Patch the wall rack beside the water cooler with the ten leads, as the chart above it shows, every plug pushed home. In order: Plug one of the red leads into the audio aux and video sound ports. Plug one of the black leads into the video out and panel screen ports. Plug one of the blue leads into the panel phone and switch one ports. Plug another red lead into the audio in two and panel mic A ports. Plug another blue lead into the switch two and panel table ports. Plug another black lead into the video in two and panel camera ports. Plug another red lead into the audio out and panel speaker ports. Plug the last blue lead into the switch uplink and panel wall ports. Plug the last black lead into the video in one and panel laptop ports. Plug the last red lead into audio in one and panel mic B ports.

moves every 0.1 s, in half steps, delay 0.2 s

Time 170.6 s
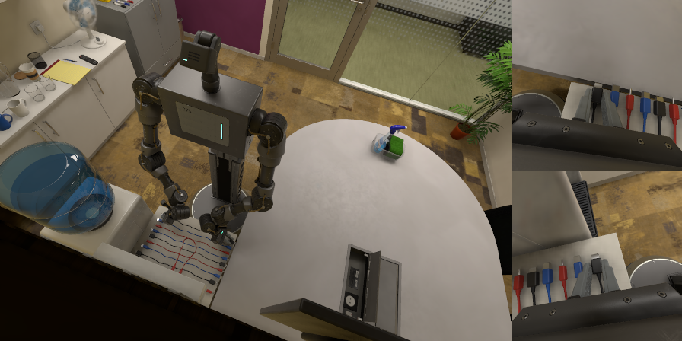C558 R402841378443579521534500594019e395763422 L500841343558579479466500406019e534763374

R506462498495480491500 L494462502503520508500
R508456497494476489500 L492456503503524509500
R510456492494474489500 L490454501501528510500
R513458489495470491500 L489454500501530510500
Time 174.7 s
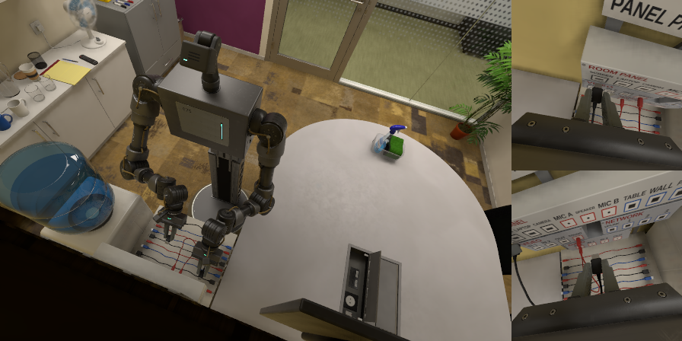C558 R432767325482580442406503533019e384750401 L470769290479579442406500534019e532761369

L495500487
L497500484
L494500483
L493500479
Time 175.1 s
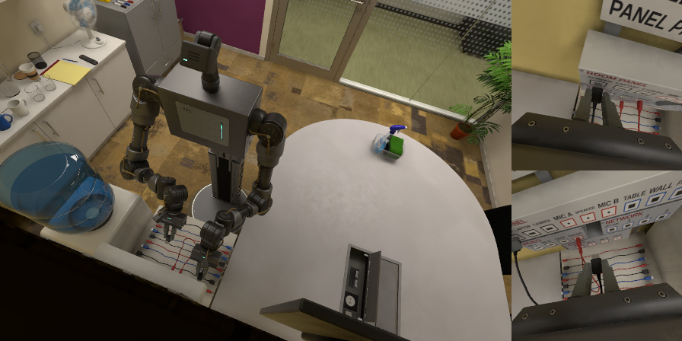C558 R432767325482580442406503533019e384750401 L469769288479579443406500534019e530761368

L491502476
L488502472
L490502478
L491502480
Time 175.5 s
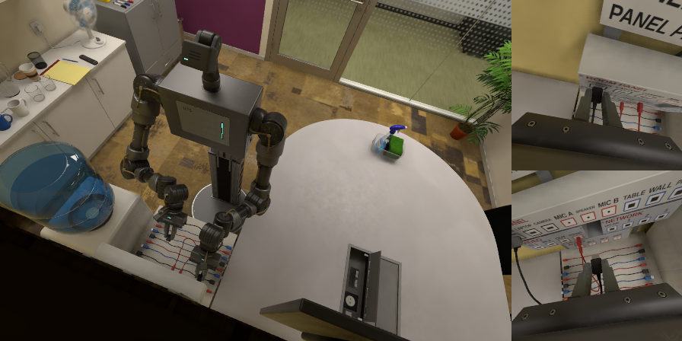C558 R432767326482580442406503533019e384750401 L469769286479580444406500534019e527760367

R495504493 L493502486
L495502493
L497502499
L499502503
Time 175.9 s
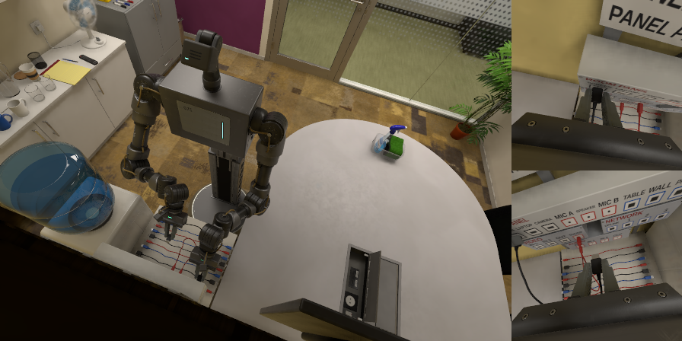C558 R432766326482580442406503533019e384750401 L469769286480580444406500534019e526760367

hold
R500500500 L499500503
hold
hold
